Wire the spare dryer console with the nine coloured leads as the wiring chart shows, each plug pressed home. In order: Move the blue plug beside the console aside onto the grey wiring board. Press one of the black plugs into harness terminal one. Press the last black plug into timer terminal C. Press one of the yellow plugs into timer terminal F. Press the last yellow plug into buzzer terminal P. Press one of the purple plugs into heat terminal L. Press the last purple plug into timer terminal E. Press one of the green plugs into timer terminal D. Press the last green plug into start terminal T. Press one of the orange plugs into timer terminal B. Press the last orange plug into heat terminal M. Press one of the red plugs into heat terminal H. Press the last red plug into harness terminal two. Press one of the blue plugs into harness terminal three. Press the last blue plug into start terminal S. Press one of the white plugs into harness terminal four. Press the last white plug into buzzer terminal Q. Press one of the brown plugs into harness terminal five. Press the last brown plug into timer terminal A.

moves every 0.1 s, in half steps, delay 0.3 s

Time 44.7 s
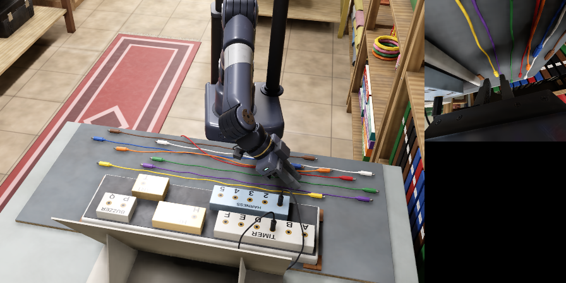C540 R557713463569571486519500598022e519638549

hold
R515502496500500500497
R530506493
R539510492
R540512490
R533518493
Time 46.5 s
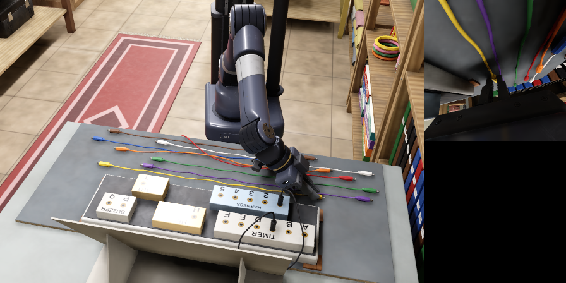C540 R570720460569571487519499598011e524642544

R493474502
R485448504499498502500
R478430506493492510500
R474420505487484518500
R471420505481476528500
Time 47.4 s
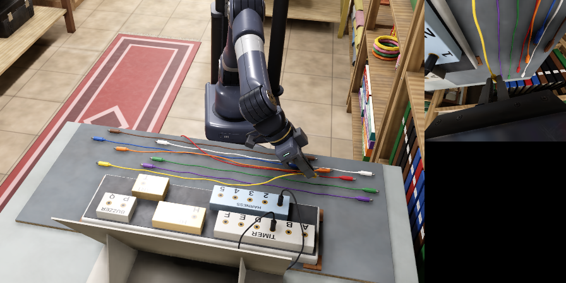C540 R562698461556582487500516599010e524636552

R454450485475466539500
R445468473474468538500
R435480463473468539500
R430488457473466539500
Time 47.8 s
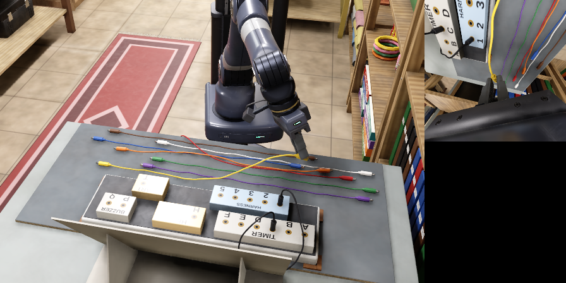C540 R554684460534592481468530590010e526635555

R426494452475466539500
R426496452475468539500
R426494452473468539500
R425492450471466538500
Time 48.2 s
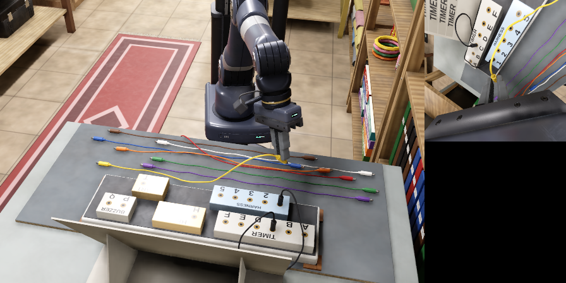C540 R539682450512594468437532571010e525636553

R427492450473466539500
R429492451473468539500
R431496452472468537500
R440512460476470532500
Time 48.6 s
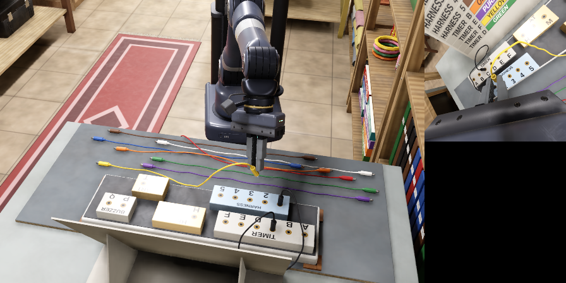C540 R523680439495587450414522546010e522636552

R456536469479478527500
R476562482487486518500
R494576495494492508500
R500568503496496505500
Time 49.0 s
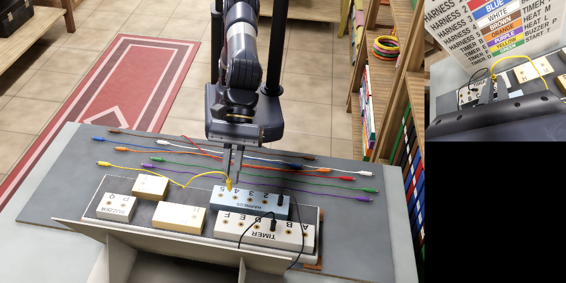C540 R510684429487574434403504523010e519636552

R500550503498498503500
R500526503
hold
hold
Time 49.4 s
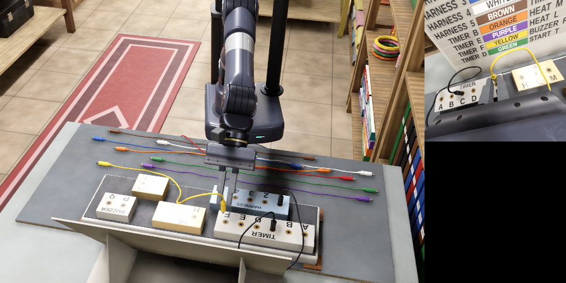C540 R509698428486571431402500519010e519637551

hold
hold
R504508501
R510516500
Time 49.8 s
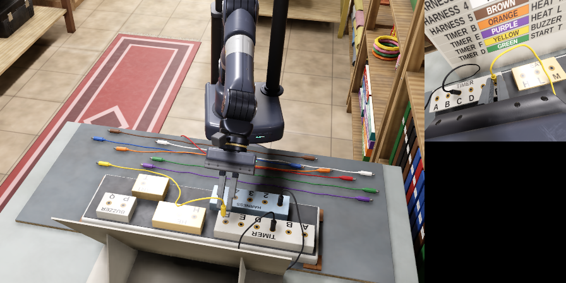C540 R510699428486571431402500519010e519637551

R508520499
R502518501
R500520503
R500522503
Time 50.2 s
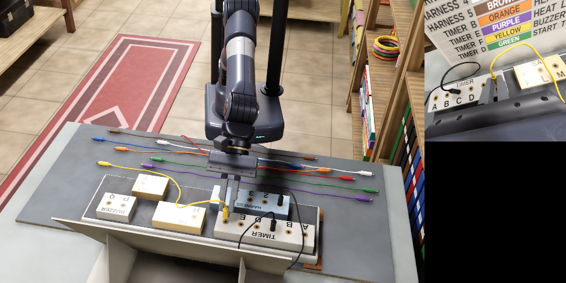C540 R511702428486571431402500519010e520638550

R500526503
R500528503
R500528503
hold
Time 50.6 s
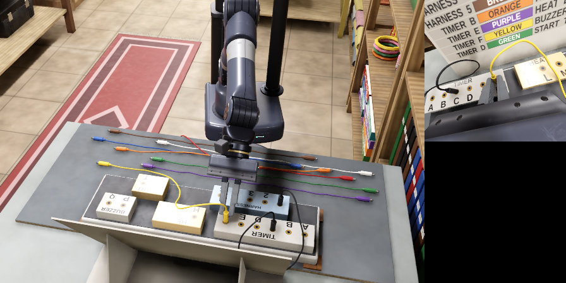C540 R511704428486569429402500519010e520638550

R500512503
R500504503
R500498503
R500494503
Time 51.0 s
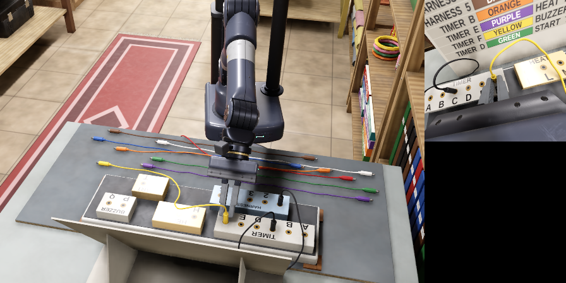C540 R511705428486569429402500519010e520638550

hold
hold
hold
hold
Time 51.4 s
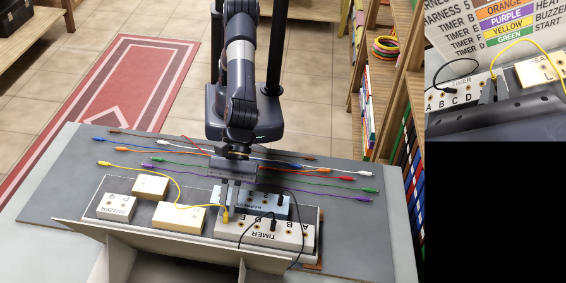C540 R511705428486571431402500519010e520638549

hold
hold
hold
hold
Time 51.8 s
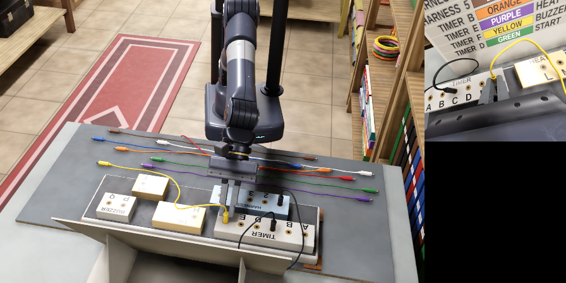C540 R511705428486571431402500519010e520638549

hold
R499494502497500500510
R499494502497500500509
hold
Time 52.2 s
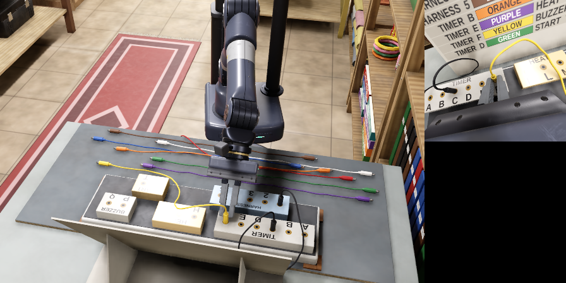C540 R511705428486571431402500519010e520638549

hold
R502490511
R505472526
R507446543
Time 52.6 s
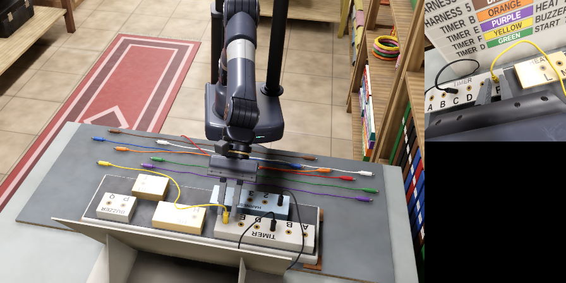C540 R511705428486570430402500519019e520638550

R509422554
R497416560509494504503
R473434562520484513500
R450458560530474517500
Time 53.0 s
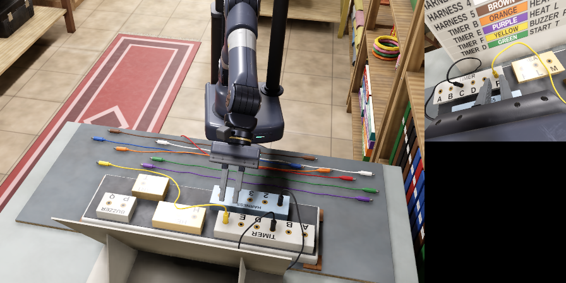C540 R513694436486570430402500519019e521632559

R435480556536470522500
R429492551539468525500
R426496552541468526500
R423496552541466526500
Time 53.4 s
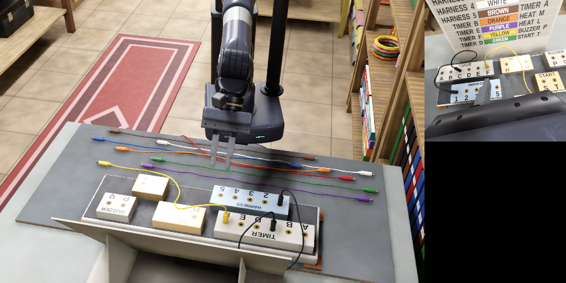C540 R503683449487581443401485501022e518629567

R423498552539466525500
R422500554541468526500
R422502554539468527500
R423502552539468527500
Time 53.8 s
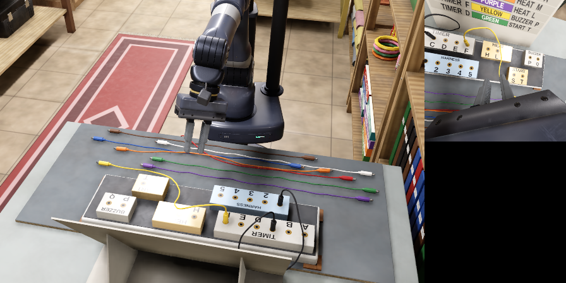C540 R487682460482592465409471470022e513630564

R421502551539466527500
R424504550539468525500
R424504550541468526500
R424514548539468527500
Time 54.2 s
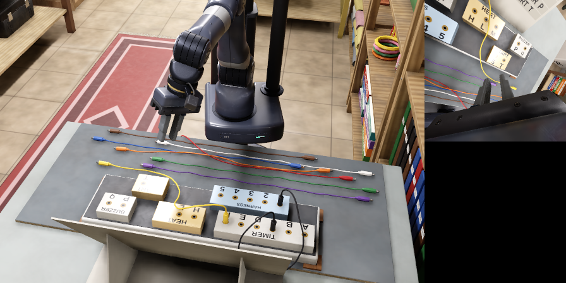C540 R470683472469594486428467439022e510632561

R425530543539468527500
R429552534538468526500
R437576523535470524500
R447588517532472521500
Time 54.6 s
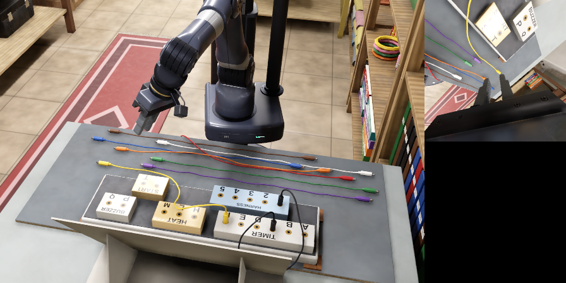C540 R453687482452587504452477415022e507633560

R453590512527476521500
R464576508522480517500
R475554506516486512500
R486532505510492507500
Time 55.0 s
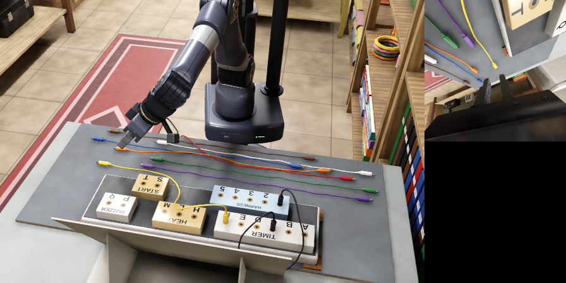C540 R441705486436576512474493404022e504636555

hold
hold
hold
hold
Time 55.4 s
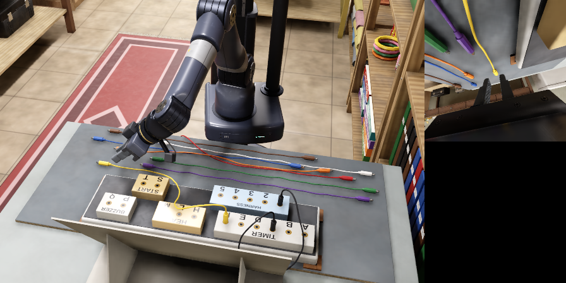C540 R437713486431571514481501402022e503639552

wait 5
R481510506
R463520509
R459526511
R466528509
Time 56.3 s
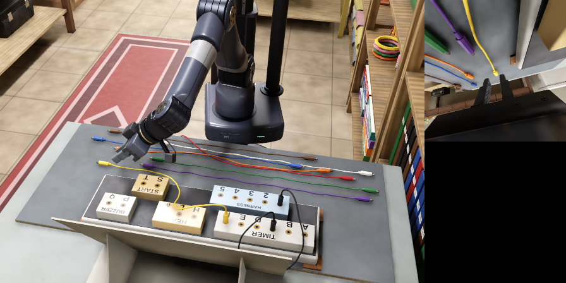C540 R436714487431571514481500402022e502639552

R477528507
R486524505
R493512502
hold
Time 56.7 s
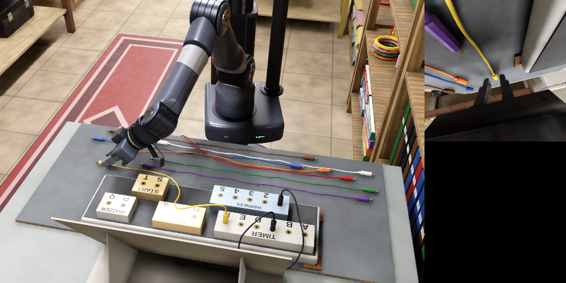C540 R428720488431571514481500402022e498641550

hold
R499504502500500500478
hold
hold
R499504504501500498500
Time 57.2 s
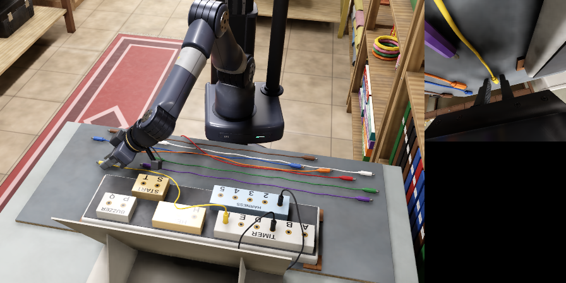C540 R428721488430571513481500402020e498642550

hold
hold
R508480503
R517456500498504496500
R521432496486512489500
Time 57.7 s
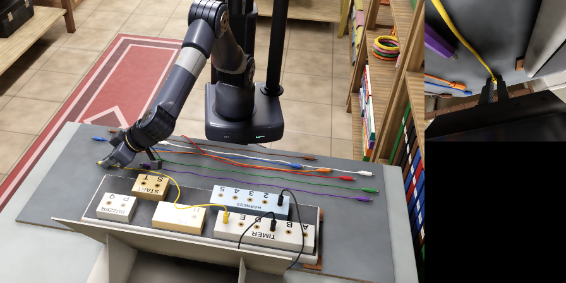C540 R427721488430571513481499402011e498642550

R518424496475522483500
R517418498468528479500
R516420495465530476500
R516420492461532475500
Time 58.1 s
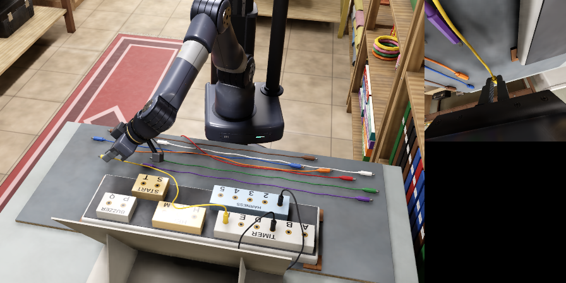C540 R431711488436575512474494404011e500638555

R516424489462532474500
R517434480462532474500
R517450468462534474500
R519466454462534474500
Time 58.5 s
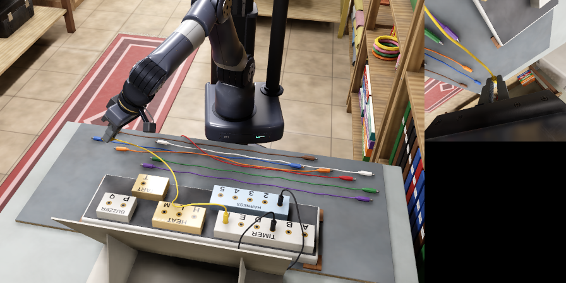C540 R434693486453588503450476417011e499634560

R519480444461532475500
R521490436461532475500
R521492433462532474500
R521494433461532475500
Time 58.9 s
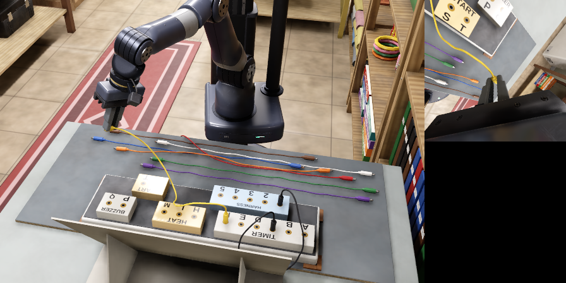C540 R439683478470594486426468441011e497636559

R522494431461532475500
R522492431461532475500
R520492430461532475500
R519490432461532475500
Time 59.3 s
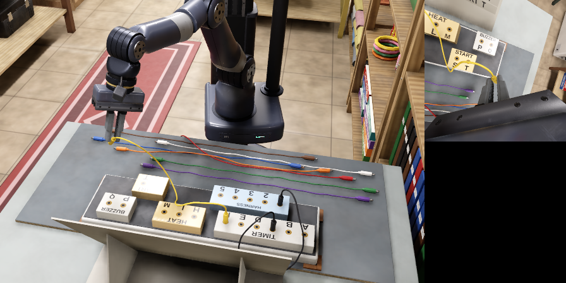C540 R443681463482592465409471472011e495638556

R517494435463532477500
R513514447467526480500
R510540460472520484500
R506562479483514490500
